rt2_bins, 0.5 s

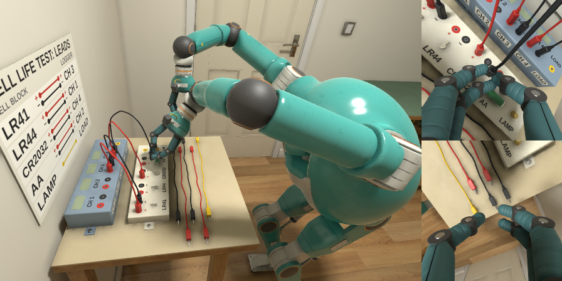R 494 -229 120, 0 13 -99, 91 -42 -6, 18, tips 0 -18 145, 12 17 147, -12 17 147. L 593 -49 81, 62 23 -76, 62 -73 29, 0, tips 0 8 145, 12 -12 147, -12 0 143. Base. Camera 553 550 526, -18 -82 -55, -98 16 8

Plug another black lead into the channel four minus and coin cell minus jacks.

0 128 128 128 128 128 128 219 128 128 128 128 128 128 128 128 128 148 138 114 127 129 128 255 128 128 128 128 128 128 128 128 128 128 128 128
